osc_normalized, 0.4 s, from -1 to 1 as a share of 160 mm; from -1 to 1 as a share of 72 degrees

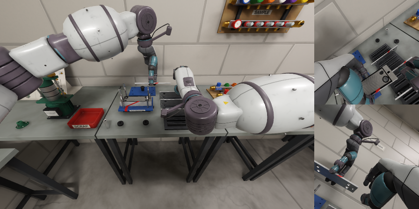R 728 -109 1009, 86 -1 -51, 51 0 86, 25, tips 21 35 153, 29 80 154, 5 80 154. L 773 10 993, -45 1 -89, -89 7 45, 53, tips 21 -19 153, 30 -93 155, 6 -93 155. Base. Head -1 37. Camera 268 -4 1229, 79 -2 -61, -2 -100 0

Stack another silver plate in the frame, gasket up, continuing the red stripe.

[0.255, -0.138, -0.130, 0.001, 0.235, 0.000, 0.58, 0.000, 0.000, 0.000, 0.000, 0.000, 0.000, 0.006, 0.004, 0.006, 0.001, 0.220, -0.021, 0.001, -0.139, 0.012, 0.36, 0.001, -0.009, 0.000, 0.000, 0.000, 0.000, -0.001, -0.006, 0.002, 0.000, 0.000, 0.000, 0.000, 0.000]
